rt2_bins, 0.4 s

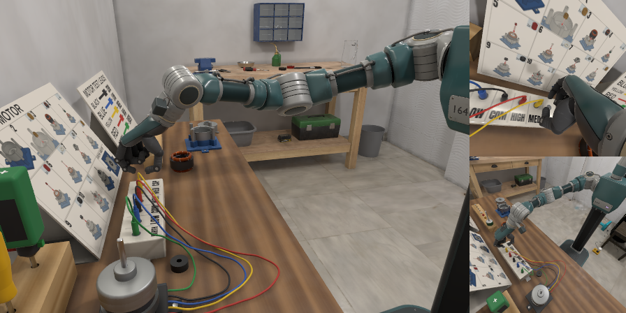R 768 -242 906, 2 8 -100, 91 -41 -1, 10, tips 17 29 107, 17 65 108, 6 43 72, -10 40 64, -22 39 58. Base. Camera 773 449 1222, -29 -88 -38, -95 32 -1

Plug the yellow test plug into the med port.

0 90 107 180 128 128 128 232 128 129 128 128 127 128 128 128 129 128 128 129 128 128 129 128 128 128
